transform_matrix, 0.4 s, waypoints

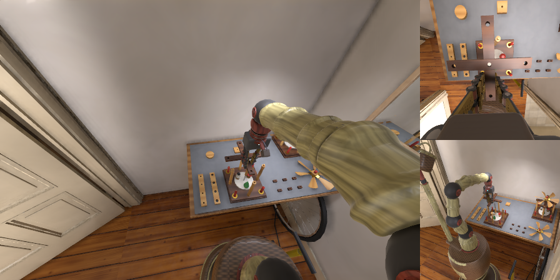R 435 21 286, 1 0 -100, 18 -98 0, 25. Base. Camera 54 193 825, 69 1 -72, 2 -100 0
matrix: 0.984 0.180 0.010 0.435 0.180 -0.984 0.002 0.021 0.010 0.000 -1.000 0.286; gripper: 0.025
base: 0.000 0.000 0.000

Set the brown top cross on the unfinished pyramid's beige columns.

matrix: 0.985 0.171 0.000 0.422 0.171 -0.985 0.001 0.011 0.000 -0.001 -1.000 0.270; gripper: 0.000
